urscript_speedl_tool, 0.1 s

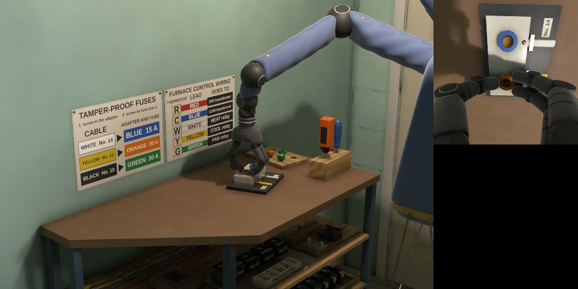R 99 755 2151, -1 100 0, 90 1 -44, 21, tips 0 -22 158, 15 19 160, -15 22 161. Camera 808, 0 29 96, 100 1 0

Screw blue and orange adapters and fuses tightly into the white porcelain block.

speedl(in_tool([0.006, 0.003, -0.003, 0.00, 0.01, 1.90]), a=5)
rq_move(245)
set_thumb([0.000, 0.000, 0.000])
set_index([0.000, 0.000, 0.000])
set_middle([0.000, 0.000, 0.000])
